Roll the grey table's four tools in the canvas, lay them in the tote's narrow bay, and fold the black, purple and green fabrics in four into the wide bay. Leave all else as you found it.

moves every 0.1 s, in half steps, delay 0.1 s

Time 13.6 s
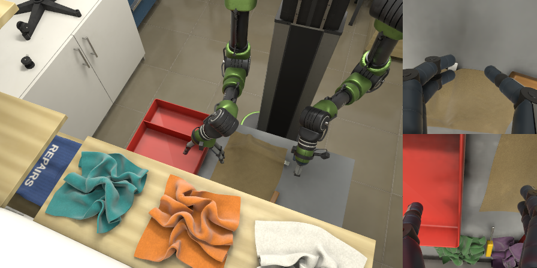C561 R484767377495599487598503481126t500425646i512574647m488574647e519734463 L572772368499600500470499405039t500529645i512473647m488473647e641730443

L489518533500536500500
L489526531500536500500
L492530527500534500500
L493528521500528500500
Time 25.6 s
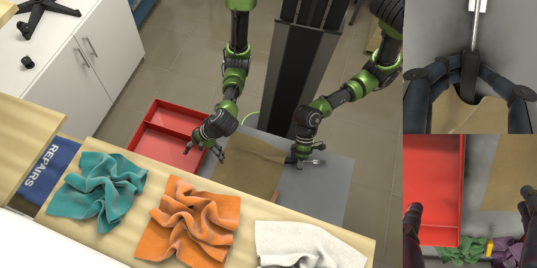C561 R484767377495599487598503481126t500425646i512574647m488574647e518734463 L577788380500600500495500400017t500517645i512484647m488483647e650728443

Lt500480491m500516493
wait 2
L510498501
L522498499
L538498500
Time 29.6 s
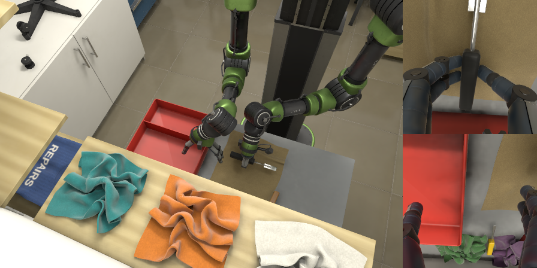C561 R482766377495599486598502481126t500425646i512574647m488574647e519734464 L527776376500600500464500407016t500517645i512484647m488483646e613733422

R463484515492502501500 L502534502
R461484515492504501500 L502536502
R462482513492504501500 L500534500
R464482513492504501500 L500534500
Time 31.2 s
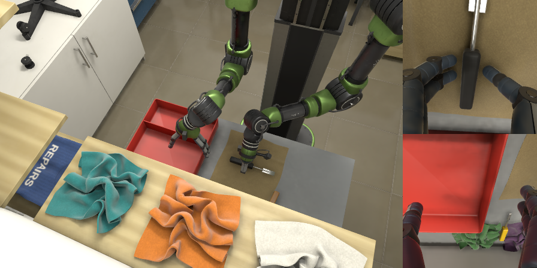C561 R469761381493597477597501477126t500425646i512574647m488574647e520734467 L526788376500600500464500407035t500527645i512474647m488475647e614733423

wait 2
L502476500t500503500i500498500m500498500
L506454499500496500500
L512438490500484500500t500502500m500498500
L519442481500474500500
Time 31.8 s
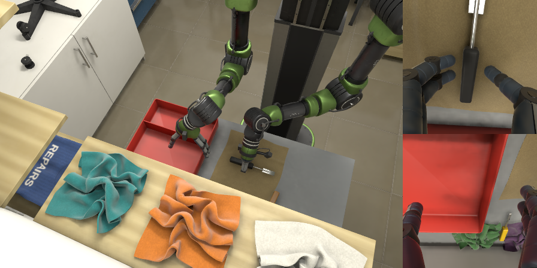C561 R469761381493597477597501477126t500425646i512574647m488574647e520734467 L527783376500600500466500406039t500529646i512472646m488473647e614733423

L522458473500464502500
L525476469500462502500
L525492467500460502500
L527498466498460502500
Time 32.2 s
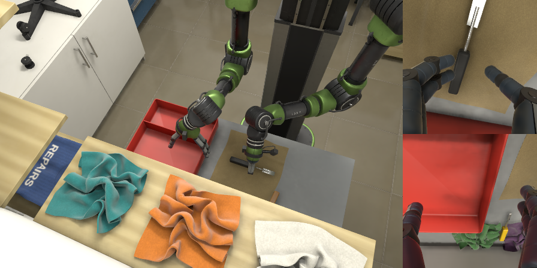C561 R469761381493597477597501477126t500425646i512574647m488574647e520734467 L530776371499600500486500401040t500529646i512472646m488472647e613733422

L527502468498460502500
L527502468498460502500
L525502467500460502500
L525502465500460502500
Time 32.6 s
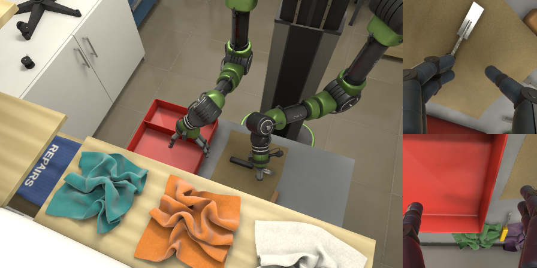C561 R469761381493597477597501477126t500425646i512574647m488574647e520734467 L535777365497600499511499401040t500529646i512472646m488472647e612733421

L525502465500460500500
L525502467498460500500
L525502467498460502500
L525502467498460502500
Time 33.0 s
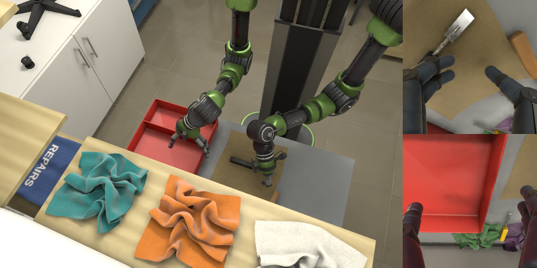C561 R469761381493597477597501477126t500425646i512574647m488574647e520734467 L539777358497600498535499406040t500529646i512472646m488472647e609733419

L527502468500460502500
L527502468500460502500
L527502468500458502500
L525502465498460502500
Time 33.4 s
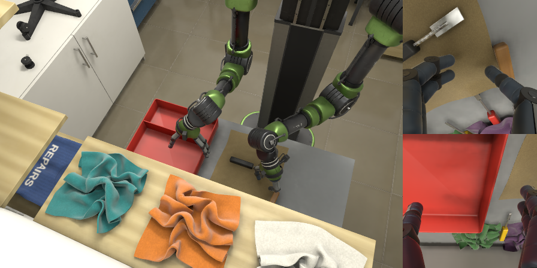C561 R469761381493597477597501477126t500425646i512574647m488574647e520734467 L543778352496600497557500418040t500529646i512472646m488472647e607732416

L525502465498460502500
L525502467498460500500
L525502467500460500500
L525502467500460502500
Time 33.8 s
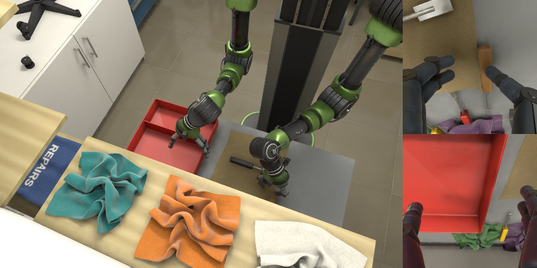C561 R469761381493597477597501477126t500425646i512574647m488574647e520734467 L547778346496600495576499435040t500529646i512472646m488472647e605731413

L522500473500468502500
L517500480500476502500
L509500491500486500500
hold
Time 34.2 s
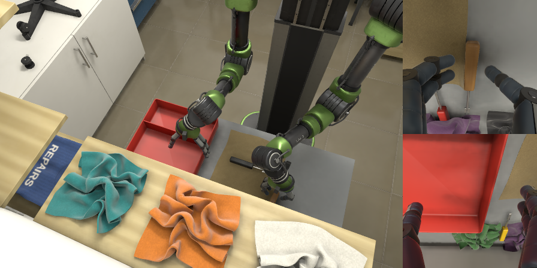C561 R469761381493597477597501477126t500425646i512574647m488574647e520734467 L551779341496600494587500450040t500529646i512472646m488472647e603730409

L502498500
hold
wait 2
L502506502
L501512504502500498500
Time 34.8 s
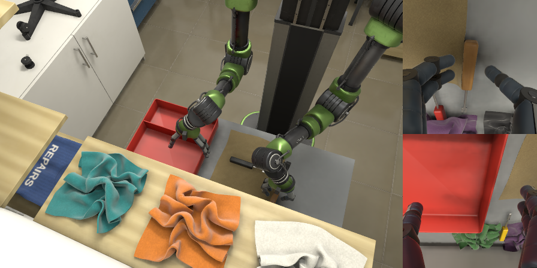C561 R469761381493597477597501477126t500425646i512574647m488574647e520734467 L551779341497600494588500452040t500529646i512472646m488472647e603730409

L503522505504500499500
L503526505505500497500
L503530505507500497500
L503528507507500497500
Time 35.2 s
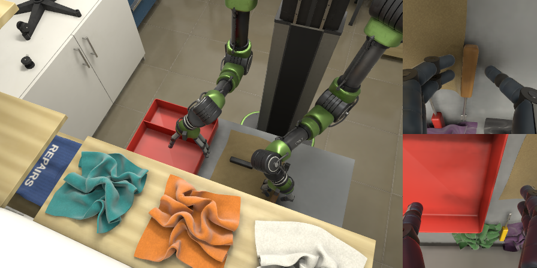C561 R469761381493597477597501477126t500425646i512574647m488574647e520734467 L551783341498600497588500452040t500529646i512472646m488472647e602730409

L503524507
L503518505504500499500
L502510502
hold
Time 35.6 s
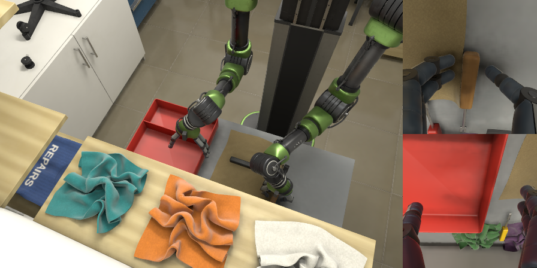C561 R469761381493597477597501477126t500425646i512574647m488574647e520734467 L552787342500600500588500452040t500529646i512472646m488472647e602730408

hold
Lt500496500i500504500m500504500
Lt500495500m500505500
Lt500495500i500504500m500505500
Lt500495500i500504500m500505500
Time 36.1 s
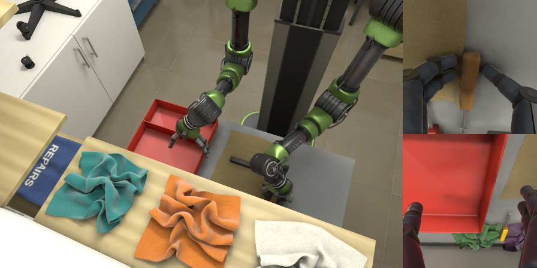C561 R469761381493597477597501477126t500425646i512574647m488574647e520734467 L552787342500600500588500452033t500526645i512475646m488476647e601730407

L502500502t500495500i500504500m500505500
Lt500495500i500504500m500505500
Lt500495500i500504500m500505500
Lt500495500i500504500m500505500
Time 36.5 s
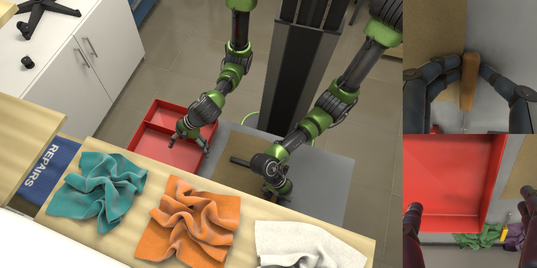C561 R469761381493597477597501477126t500425646i512574647m488574647e520734467 L552787342500600500588500452023t500520645i512479646m488481647e601730408

Lt500499500i500504500m500505500
Li500504501m500501500
Lt500498499i500500501m500502499
Lt500490496i500505498m500508497
Lt500482493i500512495m500514495
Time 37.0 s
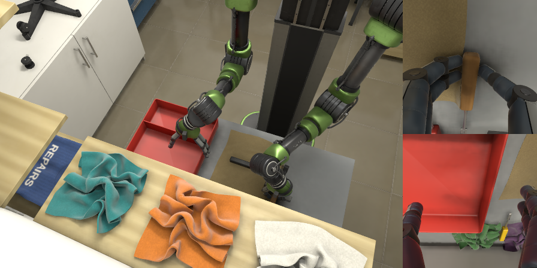C561 R469761381493597477597501477126t500425646i512574647m488574647e520734467 L552787342500600500588500452020t500519646i512482647m488482647e601730408

Lt500477490i500516493m500519493
Lm500518493
hold
hold
L506484501
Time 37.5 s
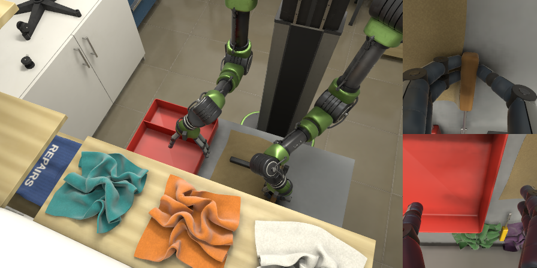C561 R469761381493597477597501477126t500425646i512574647m488574647e520734467 L552787342500600500588500452016t500516645i512483647m488483647e601730408

L510470499500504500500
L512456502500514500500
L511452510500524500500
L508460517498530500500
